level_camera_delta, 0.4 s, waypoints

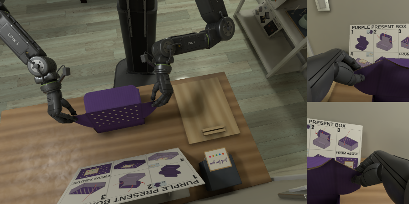R -269 657 234, 54 80 -25, -19 -17 -97, 0, tips 12 33 105, 18 44 106, 3 45 106, -11 45 103, -23 44 92. L 17 656 294, -46 74 -50, -58 17 80, 0, tips 12 -32 105, 18 -45 106, 4 -45 105, -11 -46 103, -23 -44 91. Base. Camera 1636, 2 91 41, 100 -2 0

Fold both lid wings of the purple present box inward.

R506500512504535501500t503521491i498490496m501494497r501495499l500496500 L488498510504466500499t503483492i499507496m499505497r501504498l500502500 B500500500
